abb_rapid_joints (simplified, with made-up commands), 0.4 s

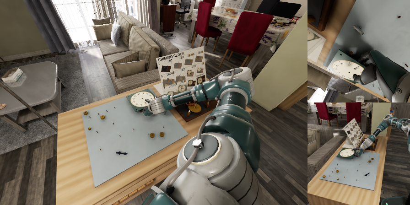R joints 44 83 -80 112 22 -44 -94, 489 -433 61, 91 -33 -24, -22 10 -97, 32, tips 15 24 125, 23 71 126, 6 71 125, -10 40 66, -21 39 59. Torso joints 654. Base. Head -49 47. Camera 105 -65 645, 45 -51 -73, -75 -66 0
MoveAbsJ [43.6,82.9,-80.2,112.3,22.0,-44.5,-94.5], v10, fine, tool0;
g_MoveTo 32.4;
Set_thumb [14.7,23.5,124.7];
Set_index [23.0,70.6,125.6];
Set_middle [6.0,71.2,125.2];
Set_ring [-9.9,40.3,65.9];
Set_little [-21.5,39.0,59.3];
Set_torso [653.8];
Set_base [0.0,0.0,0.0];
Set_head [-48.6,47.1];

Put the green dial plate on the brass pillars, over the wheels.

MoveAbsJ [38.6,82.3,-80.7,114.2,-0.1,-47.5,-78.1], v50, fine, tool0;
g_MoveTo 24.6;
Set_thumb [14.8,31.5,124.7];
Set_index [23.8,69.5,125.4];
Set_middle [7.0,71.1,125.1];
Set_ring [-9.9,39.6,65.3];
Set_little [-21.4,39.0,59.0];
Set_head [-48.5,47.1];
